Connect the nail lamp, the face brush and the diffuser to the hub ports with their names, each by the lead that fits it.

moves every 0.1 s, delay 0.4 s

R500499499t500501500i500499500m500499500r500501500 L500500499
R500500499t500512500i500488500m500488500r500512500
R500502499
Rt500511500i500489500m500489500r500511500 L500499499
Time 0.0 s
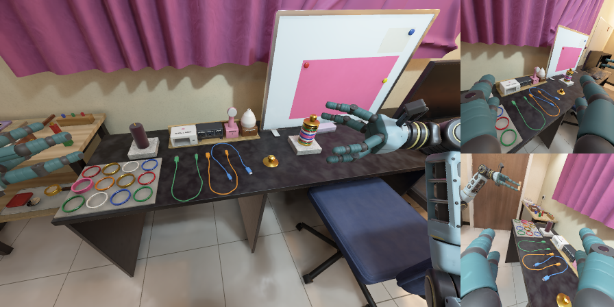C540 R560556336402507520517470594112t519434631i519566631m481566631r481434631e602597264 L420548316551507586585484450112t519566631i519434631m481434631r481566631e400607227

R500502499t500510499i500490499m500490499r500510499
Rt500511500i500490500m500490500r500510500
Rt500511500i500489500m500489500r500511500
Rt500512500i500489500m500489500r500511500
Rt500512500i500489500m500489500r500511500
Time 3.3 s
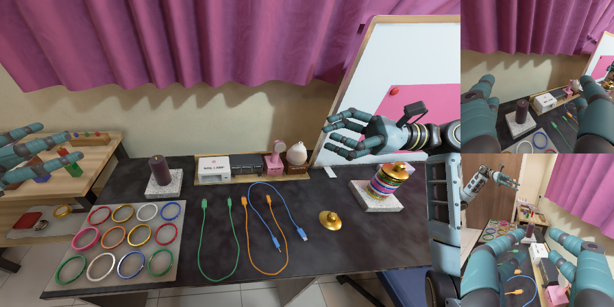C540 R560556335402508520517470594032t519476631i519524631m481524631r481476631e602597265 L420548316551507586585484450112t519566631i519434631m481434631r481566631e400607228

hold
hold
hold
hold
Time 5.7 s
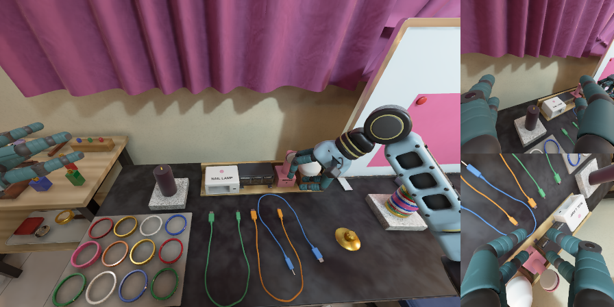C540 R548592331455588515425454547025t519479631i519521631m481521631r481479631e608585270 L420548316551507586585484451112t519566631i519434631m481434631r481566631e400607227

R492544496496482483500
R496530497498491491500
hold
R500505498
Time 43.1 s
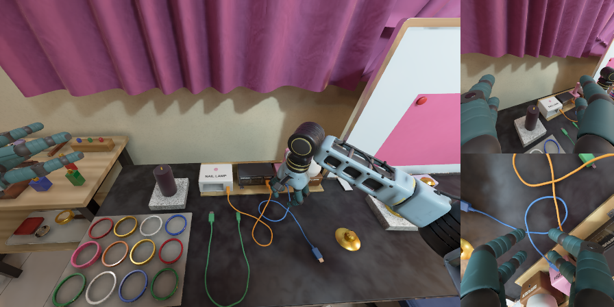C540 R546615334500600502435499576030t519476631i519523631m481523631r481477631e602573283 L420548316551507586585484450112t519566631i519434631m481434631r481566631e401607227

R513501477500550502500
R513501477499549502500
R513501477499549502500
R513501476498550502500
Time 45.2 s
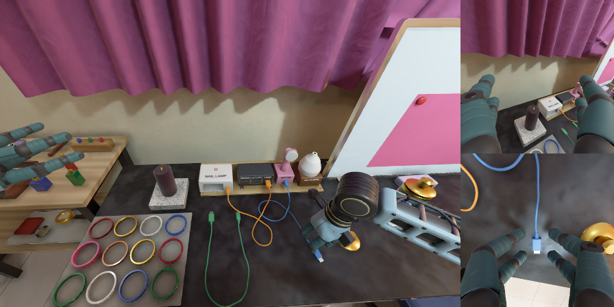C540 R562626304499600503595500530030t519476631i519523631m481523631r481477631e622573255 L420548316551507586585484450112t519566631i519434631m481434631r481566631e400607227

hold
R500503499
Rt500504500i500496500m500495500r500505500
Rm500496500
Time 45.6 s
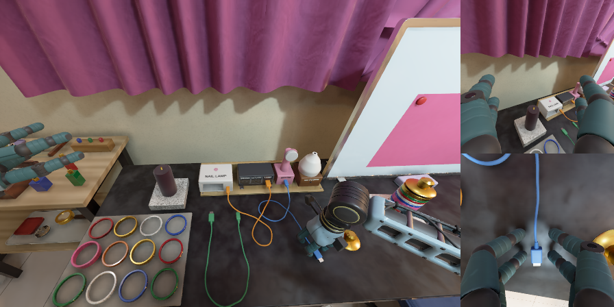C540 R562633305499600503596500529030t519476631i519523631m481523631r481477631e621575254 L420548316551507586585484450112t519566631i519434631m481434631r481566631e400607227

Rt500504500i500496500
Rt500504500i500496500m500495500r500505500
Rt500504500i500496500m500495500r500505500
R501503500t500504500i500496500r500505500
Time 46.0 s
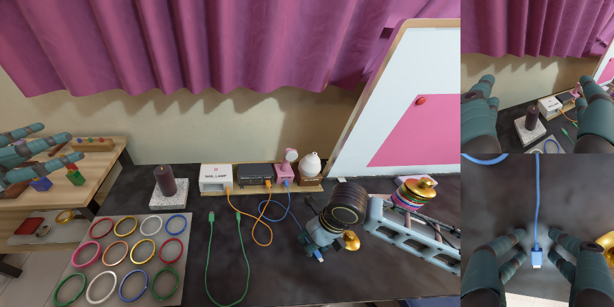C540 R562634305499600503596500529027t519478631i519522631m481523631r481477631e621576255 L420548316551507586585484450112t519566631i519434631m481434631r481566631e401607227

Rt500504500i500496500m500495500r500501500
Rt500504500i500496500m500495500
Rt500504500i500496500m500495500
Rt500504500i500496500m500495500
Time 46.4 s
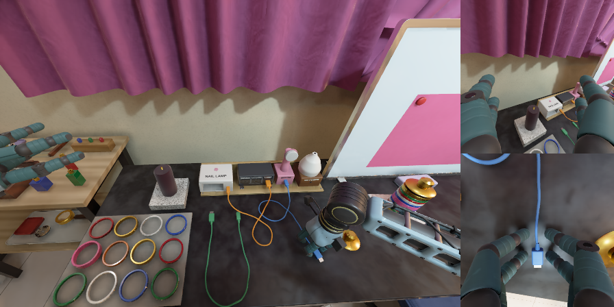C540 R562634305499600502596500529018t519483631i519517631m481519631r481479631e622576255 L420548316551507586585484450112t519566631i519434631m481434631r481566631e401607227

Rt500504500i500496500m500495500r500501500
Rt500504500i500496500m500495500
Rt500504500i500501500m500495500
Rt500505500m500499500
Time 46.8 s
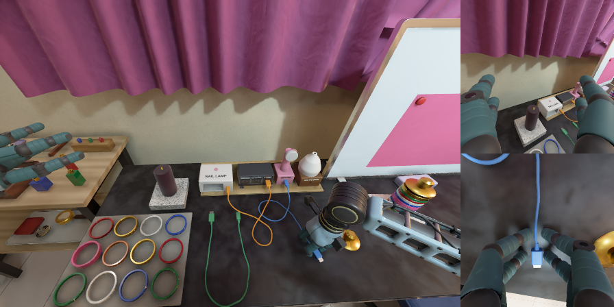C540 R562634305499600502596500529009t519488631i519513631m481516631r481478631e621576255 L420548316551507586585484450112t519566631i519434631m481434631r481566631e401607227

Rt500505500m500500499
Rt500505500
Rt500505500
Rt500503498i500493498m500492498r500507498
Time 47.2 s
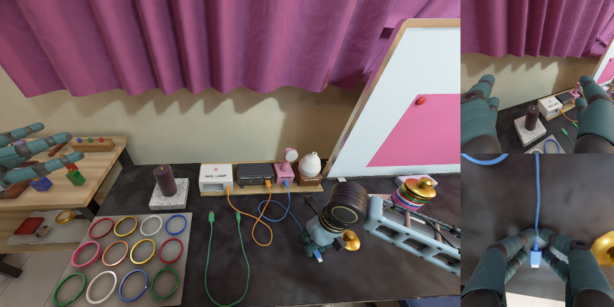C540 R562634305500600502596500529001t519493631i519511631m481514631r481477631e621576255 L420548316551507586585484450112t519566631i519434631m481434631r481566631e401607227

Rt500513491i500476488m500476489r500525490
Rt500524482i500461473m500461474r500541476
Rt500530475i500456459m500456462r500548464
Ri500457460
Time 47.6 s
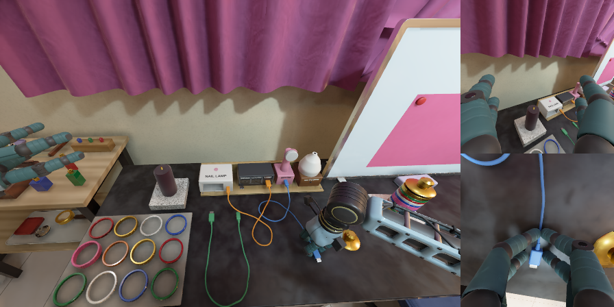C540 R562634305499600502596500529000t519498631i519512631m481515630r481478631e621576255 L420548316551507586585484450112t519566631i519434631m481434631r481566631e401607227

R501501499t500529477r500546465
R501497499
R501491499
R501483499
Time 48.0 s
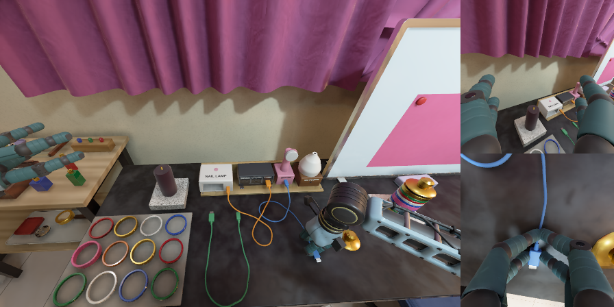C540 R562634305499600502596500529000t519500629i519508630m481510629r481482630e621576255 L420548316551507586585484450112t519566631i519434631m481434631r481566631e401607227

R500478499
R500482499
hold
hold
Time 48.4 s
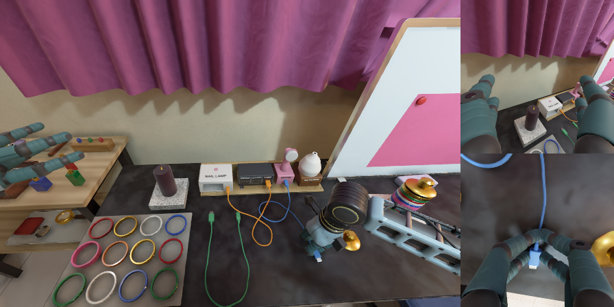C540 R562633305499600503596500529000t519500629i519509630m481510629r481482630e621575254 L420548316551507586585484450112t519566631i519434631m481434631r481566631e400607227

hold
hold
R492486506500490500500
R484474511501479499500
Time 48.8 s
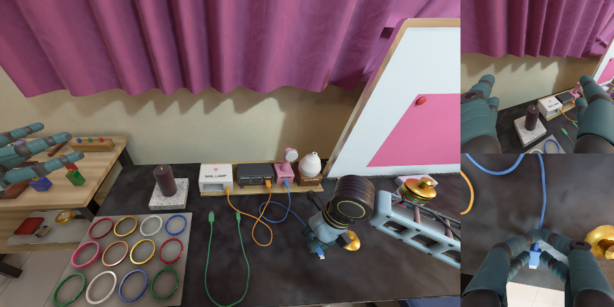C540 R562628305499600503596500529000t519500629i519509630m481510629r481482630e622574255 L420548316551507586585484450112t519566631i519434631m481434631r481566631e400607227

R477467516502466499500
R475469518504458498500
R475475518505454498500
R475481518506452497500
R475486517506451497500e484498525
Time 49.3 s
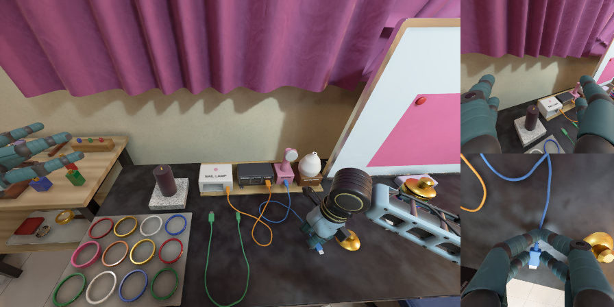C540 R559623307499600503591500542000t519500629i519509630m481510629r481482630e620574258 L420548316551507586585484450112t519566631i519434631m481434631r481566631e400607227

R475490517506451497500e484497523
R476493517505451496500e484497522
R477495517505451496500e484498520
R477497517504451495500t500526479i500459464m500459466r500544468e483498520
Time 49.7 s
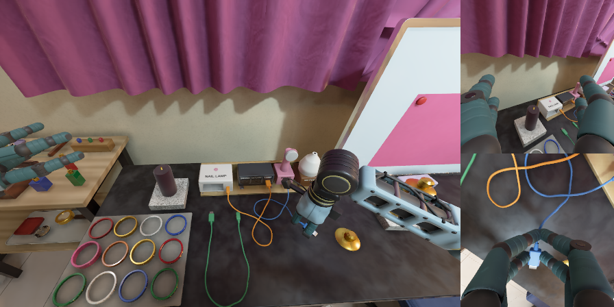C540 R550614314499600509552493585000t519500629i519509630m481510629r481482630e614575269 L420548316551507586585484451112t519566631i519434631m481434631r481566631e400607227

R477498517503451495500t500521485i500465473m500465475r500538477
R476500517501451495500t500515489i500472481m500471482r500531484
R476500517500451495500t500510493i500481488m500479489r500523490
R477502517499451495500t500504497i500490494m500488495r500514495
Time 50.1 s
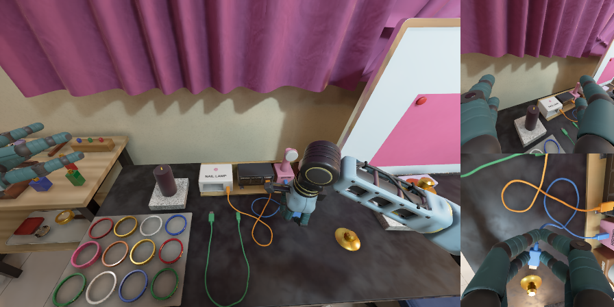C540 R542612320498599513499487599000t519500629i519509630m481510629r481482630e608575276 L420548316551507586585484451112t519566631i519434631m481434631r481566631e401607227

R477502517498451495500t500498500i500501499m500497499r500504499
R476504518496451495500t500497501i500502500m500498500r500503500
R475506518495451495500m500497499
R475509518494451496500r500504499
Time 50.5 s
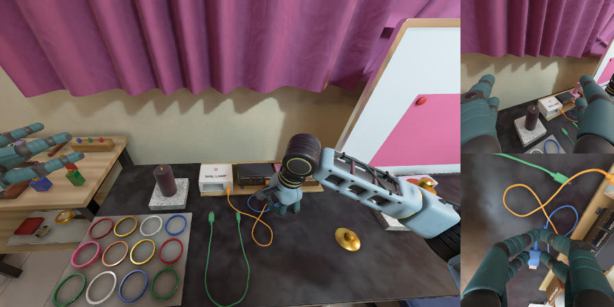C540 R535613325497599511452489587000t519498628i519508630m481510630r481482630e603574282 L420548316551507586585484451112t519566631i519434631m481434631r481566631e401607227

R475512519493451497500t500512493i500481489m500478488r500523490
R475518521493451498500t500524483i500465473m500462472r500540475
R476523523493453498500t500529477i500460463m500456461r500547464
R481526526495462499500t500524483i500465472m500461470r500541472
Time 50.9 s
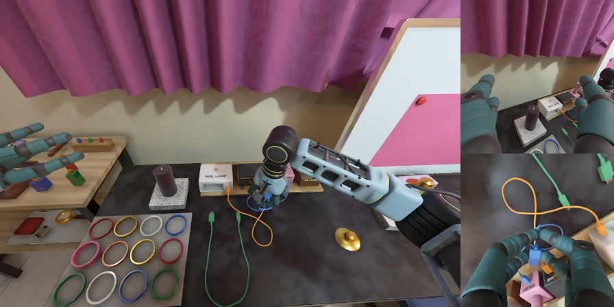C540 R527614331498600504413497549000t519495629i519511630m481512631r481481631e594573289 L420548316551507586585484451112t519566631i519434631m481434631r481566631e401607227

R487526526497473500500t500527479i500461465m500457462r500545464
R494519519499485501500t500528479i500460465
hold
hold
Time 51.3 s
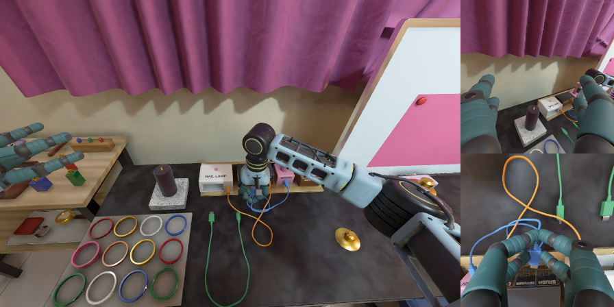C540 R519620338501600495400501496000t519498627i519507628m481510630r481483630e581572295 L420548316551507586585484451112t519566631i519434631m481434631r481566631e401607227

Ri500459464
Rt500528479
hold
R501500499500500500500t500529479i500458464
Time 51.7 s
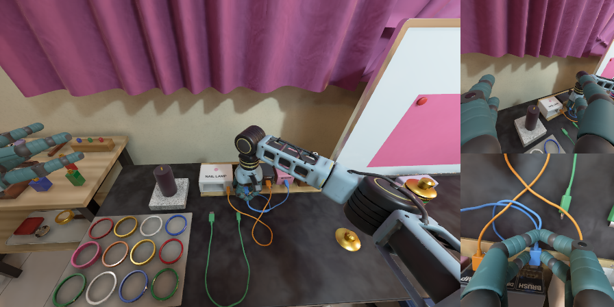C540 R517626344502600493402501478000t519499627i519508628m481510630r481483630e572572297 L420548316551507586585484451112t519566631i519434631m481434631r481566631e401607227

hold
Ri500458463
Rt500529478
R501499501501501500500
R500499505502504500500
R500499508502506500500
R500500509
R500500508501503500500
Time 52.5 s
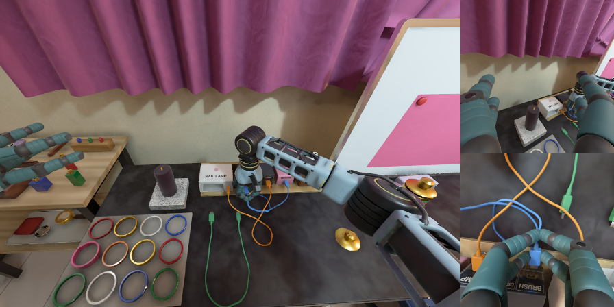C540 R517627344502600493402501478000t519499628i519508629m481510630r481483630e572572297 L420548316551507586585484450112t519566631i519434631m481434631r481566631e401607227

R500499508
R500499507
R500499507
R500500507
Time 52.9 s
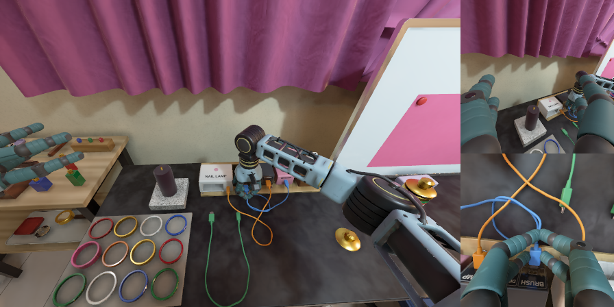C540 R516627347502600494402501483000t519499628i519508629m481510630r481483630e571572297 L420548316551507586585484450112t519566631i519434631m481434631r481566631e401607227

R501500509
R501501510
R501501511
R500501512
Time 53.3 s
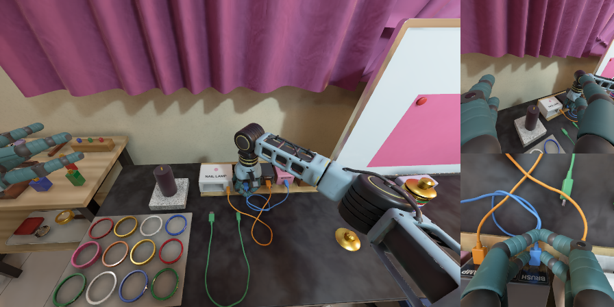C540 R516626349502600495401501484000t519499628i519508629m481510630r481483630e568571298 L420548316551507586585484450112t519566631i519434631m481434631r481566631e401607227

Rr500545465
hold
hold
hold
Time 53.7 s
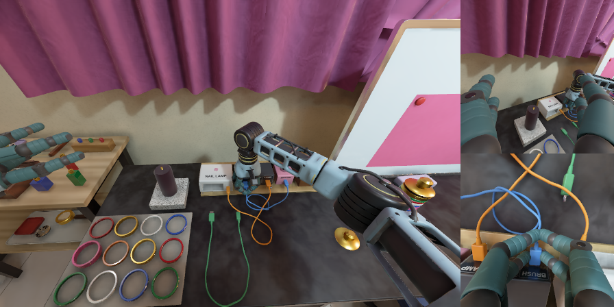C540 R516627352502600494401501484000t519499628i519508629m481510630r481483630e567571299 L420548316551507586585484450112t519566631i519434631m481434631r481566631e401607228

R501501504
R501501500
R501501498
R501501498
R501500498
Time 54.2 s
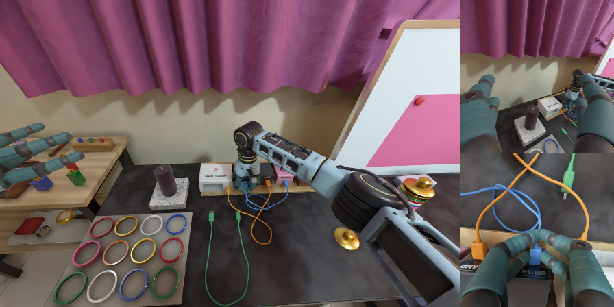C540 R516627353502600494401501484000t519499628i519508629m481510630r481483630e565571299 L420548316551507586585484450112t519566631i519434631m481434631r481566631e401607228

hold
hold
hold
Rt500528478r500544465
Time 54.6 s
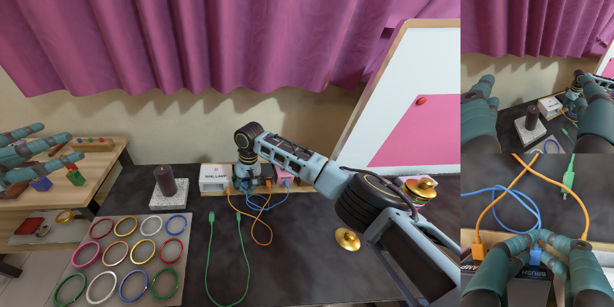C540 R516626351502600495401501484000t518499628i519508629m481510630r481483630e567571298 L420548316551507586585484450112t519566631i519434631m481434631r481566631e401607227

Rt500519487i500467476m500465475r500537477
Rt500499498i500490494m500488493r500517493
Rt500483503i500509502m500507501r500499501
Rt500481502i500512502m500509501r500497501
Rt500486502m500509501r500497501
Rm500508501r500497501
R500500499m500506501r500499501
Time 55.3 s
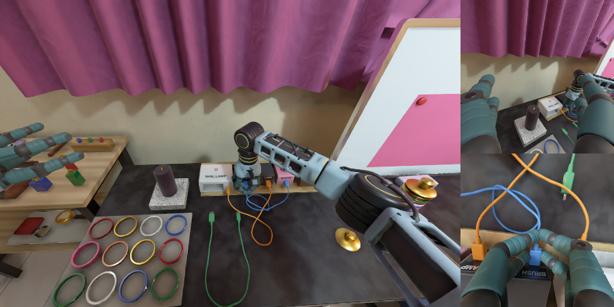C540 R516626351502600495401501484000t518498629i519508629m481511630r481483630e568571298 L420548316551507586585484450112t519566631i519434631m481434631r481566631e401607227

R501497498m500505501r500499500
R501485494r500501499e507491501
R500472486500501501500t500499500i500502500m500504500r500499499
R496468469501503501500m500499500r500499500
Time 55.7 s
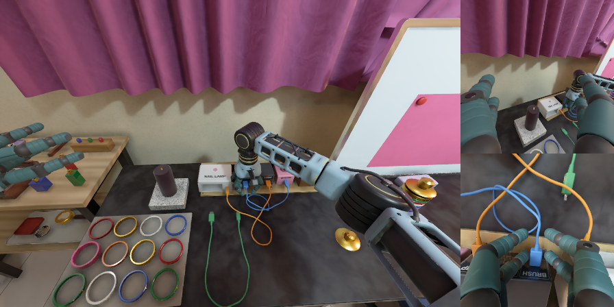C540 R516627351502600495401501484022t518480631i519519631m481520631r481480631e568571298 L420548316551507586585484450112t519566631i519434631m481434631r481566631e401607227

R490474451501505501500
R486487438501506501500
R484500435501507501500
R486514446500506501500m500499500
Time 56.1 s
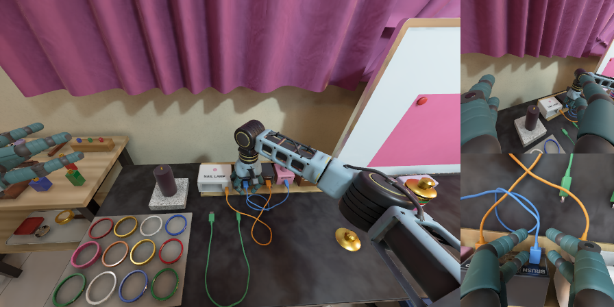C540 R516623349502600495401501484024t518480631i519520631m481524632r481480631e570569298 L420548316551507586585484450112t519566631i519434631m481434631r481566631e401607227

R490523461
R495520478
hold
hold
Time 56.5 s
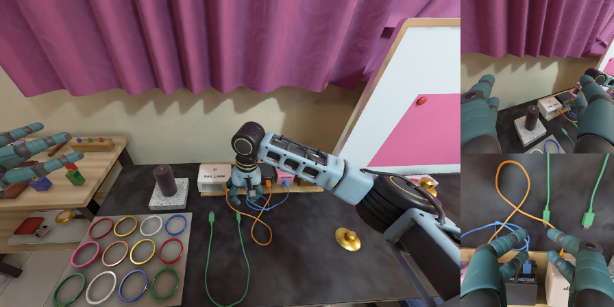C540 R512617332500600498401500490026t518479631i519521631m481522631r481479631e578571296 L420548316551507586585484450112t519566631i519434631m481434631r481566631e401607227

R500501498
hold
hold
hold
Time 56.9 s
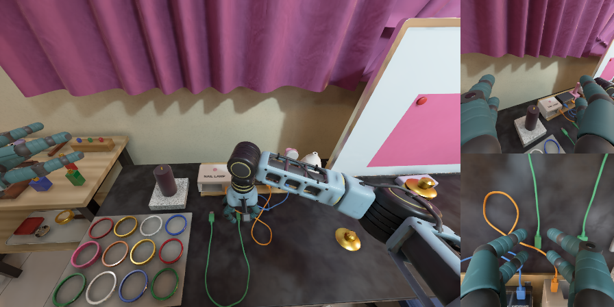C540 R509623323500600497400500493026t518479631i519521631m481522631r481479631e579575294 L420548316551507586585484450112t519566631i519434631m481434631r481566631e401607227

R501507497500501500500
R500516495500502499500
R501523494
R500524495
R501520499
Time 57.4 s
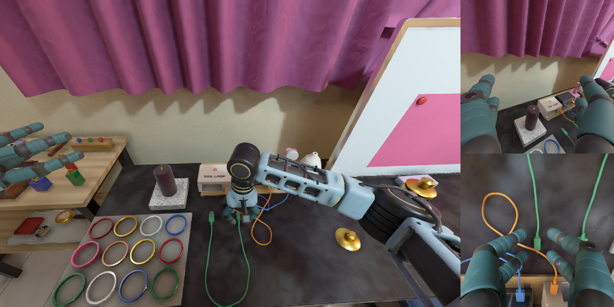C540 R509623322500600497400499493026t518479631i519521631m481521631r481479631e579576294 L420548316551507586585484450112t519566631i519434631m481434631r481566631e401607227

R501515502
R501510504
R500506504
R500504503
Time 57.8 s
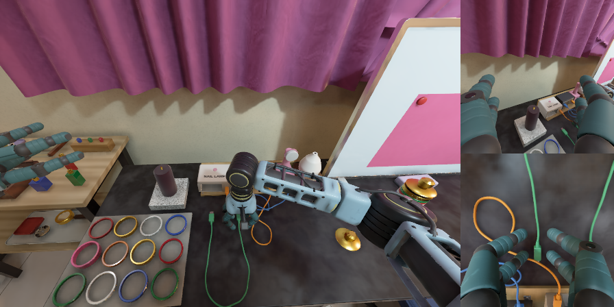C540 R509630321501600497400500495026t518479631i519521631m481521631r481479631e579578293 L420548316551507586585484450112t519566631i519434631m481434631r481566631e401607227

hold
hold
Rt500504500i500495500m500495500r500505500
hold
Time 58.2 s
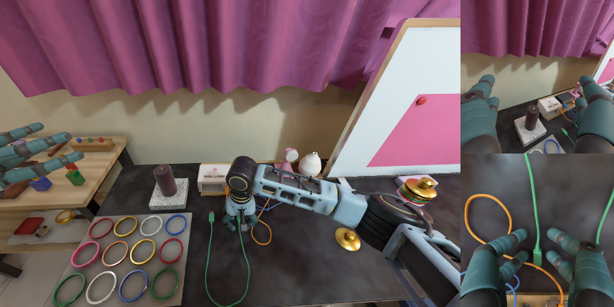C540 R509634323501600497400500495026t518479631i519521631m481521631r481479631e578580293 L420548316551507586585484450112t519566631i519434631m481434631r481566631e401607227

Rt500504500
Rt500504500i500495500m500495500r500505500
Rt500504500i500495500m500495500r500505500
Rt500504500m500495500r500505500
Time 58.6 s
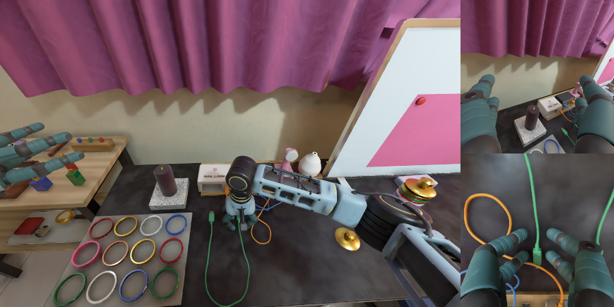C540 R509634323500600497400500495022t518481631i519520631m481520631r481480631e578580293 L420548316551507586585484450112t519566631i519434631m481434631r481566631e401607227

Rt500504500i500495500m500495500r500505500
Rt500504500i500495500m500495500r500506500
Rt500504500m500495500
Rt500504500i500495500m500495500r500501500
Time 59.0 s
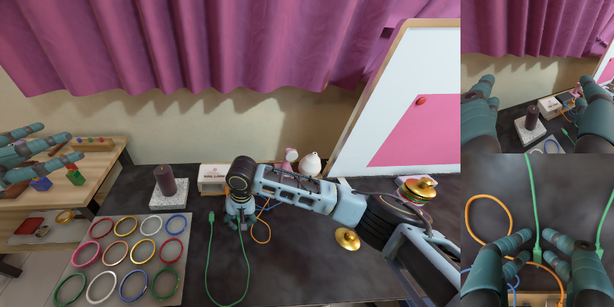C540 R509634323501600498400500495012t518486631i519514631m481516631r481482631e578580293 L420548316551507586585484450112t519566631i519434631m481434631r481566631e401607227

Rt500504500i500495500m500494499
Rt500504500i500495500m500499499
Rt500505500i500495500
Rt500505500i500494500m500501500
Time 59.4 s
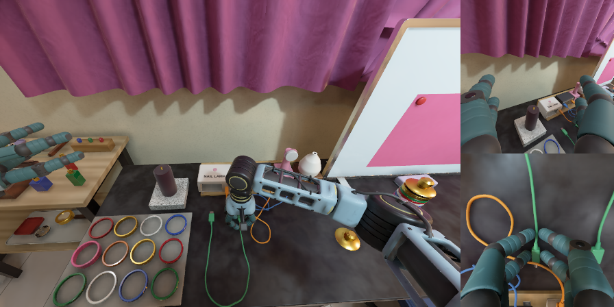C540 R509634323501600498400501495002t518491631i519509631m481512631r481484632e578580293 L420548316551507586585484450112t519566631i519434631m481434631r481566631e401607227

Rt500506500r500501500
Rt500508496i500488494m500490496r500511496
R501502499t500522487i500469479m500470483r500532484
R501498498t500533475i500455459m500457465r500545467
